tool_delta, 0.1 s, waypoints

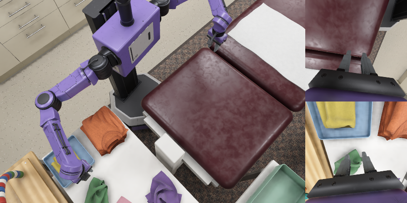R -359 1130 115, 0 100 1, 62 0 78, 36. L 307 1082 803, 0 100 0, -68 0 73, 32. Base. Camera 2024, -3 92 40, 100 4 0

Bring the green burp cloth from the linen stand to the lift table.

R462508521500499493501 L499500500501500500499 B500500500
